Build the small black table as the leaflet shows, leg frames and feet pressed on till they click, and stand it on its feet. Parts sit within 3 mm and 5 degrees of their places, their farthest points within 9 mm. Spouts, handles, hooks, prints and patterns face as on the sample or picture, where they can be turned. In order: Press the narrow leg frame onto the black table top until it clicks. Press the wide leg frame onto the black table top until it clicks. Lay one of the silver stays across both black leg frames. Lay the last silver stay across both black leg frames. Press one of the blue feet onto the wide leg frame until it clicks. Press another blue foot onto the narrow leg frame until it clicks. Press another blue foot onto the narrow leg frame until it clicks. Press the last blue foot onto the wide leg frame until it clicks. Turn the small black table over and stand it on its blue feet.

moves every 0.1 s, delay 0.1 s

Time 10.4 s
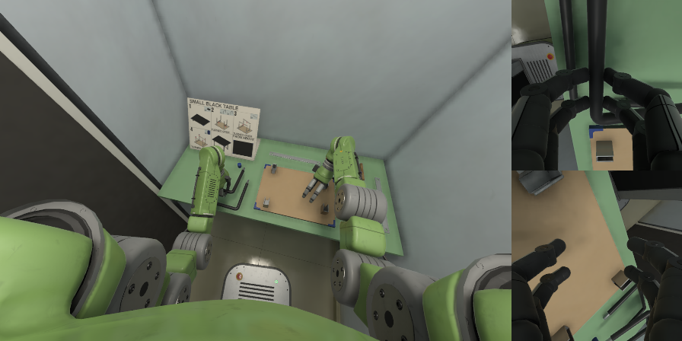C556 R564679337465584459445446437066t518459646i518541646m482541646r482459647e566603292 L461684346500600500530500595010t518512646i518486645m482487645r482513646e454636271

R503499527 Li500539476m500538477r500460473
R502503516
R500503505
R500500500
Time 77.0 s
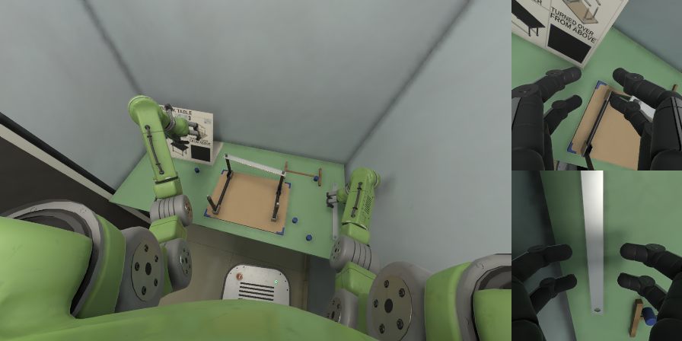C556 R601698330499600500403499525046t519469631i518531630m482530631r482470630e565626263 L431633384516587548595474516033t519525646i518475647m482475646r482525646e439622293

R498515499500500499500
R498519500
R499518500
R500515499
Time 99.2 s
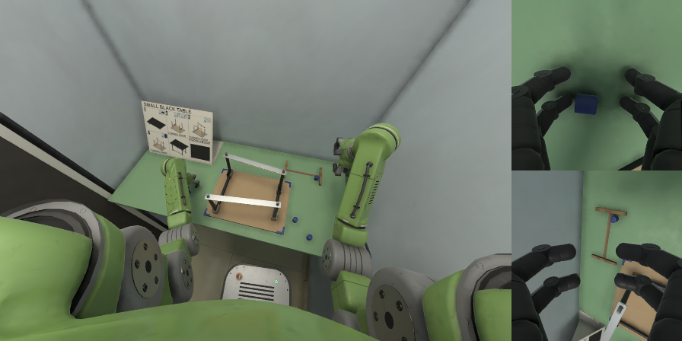C556 R581630349513587548491549414038t519473631i518527631m482527630r482473631e557623261 L410703359488598516579500561063t519540647i518461647m482460647r482539646e443637276

Lm500496500
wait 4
Lm500500499
Lm500501500
hold
Lm500502500
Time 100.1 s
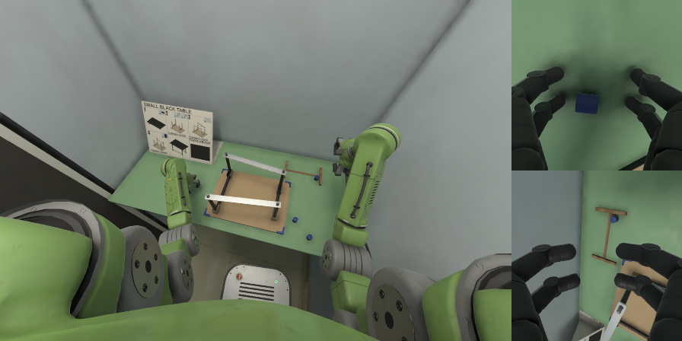C556 R581630350513587548491549414038t519473631i518527631m482527630r482473631e557623261 L410703359488598516579500561071t519544646i518456646m482455646r482543646e443637276

L500499499m500502500
hold
L500498499
L499494499
L499489499
L499480498
L499475498
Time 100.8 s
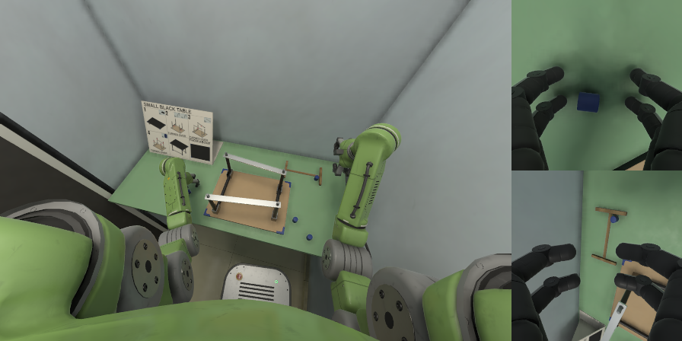C556 R581630349513587548491549414038t519473631i518527631m482527630r482473631e557623261 L410701359488598517579500561071t519544646i518456646m482456646r482543646e443637275

L499478498
L499485498
L499492498
L500497499
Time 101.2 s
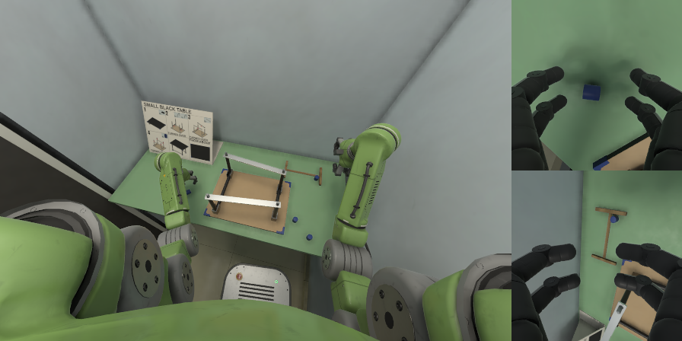C556 R581630350513587548491549414038t519473631i518527631m482527630r482473631e557623261 L409692358488598517579500561071t519544646i518456646m482456646r482543646e443636275

hold
hold
hold
Rt500495505i500506506m500506506r500494505 L500499499
Rt500481514i500520515m500520515r500480514
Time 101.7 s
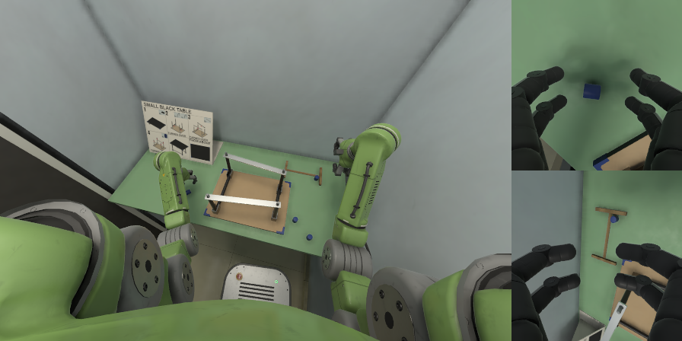C556 R581630349513587548491549414038t519473631i518527631m482527630r482473631e557623261 L409691358488598517579500561071t519544646i518456646m482456646r482543646e443636275

Rt500465516i500536516m500536516r500464516
Rt500465510i500539509m500539509r500461509
Rt500476502m500526502
Rt500487499i500512499m500512499r500487499
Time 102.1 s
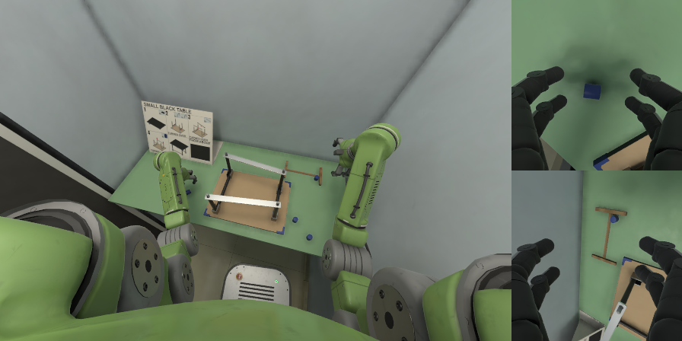C556 R581630350513587548491549414106t519439648i518562648m482562648r482439648e557623261 L409691358488598516579500561071t519544646i518456646m482456646r482543646e443636275

hold
Rt500497499r500499500
hold
B502506500
B505516500
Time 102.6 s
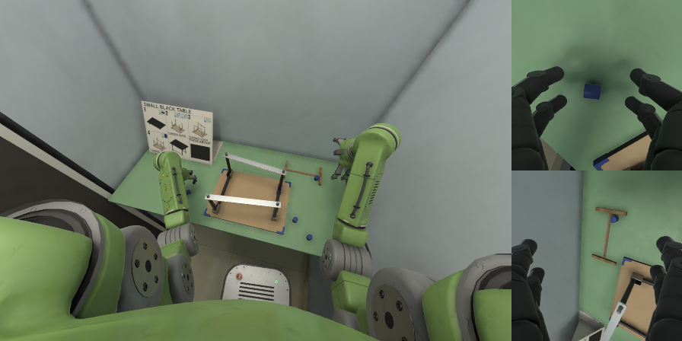C556 R581630350513587548491549414126t519427647i518574647m482574647r482426647e557623261 L409691358488598517579500561071t519544646i518456646m482456646r482543646e443636275

B509529500
B513540500
B516548501
B518554501
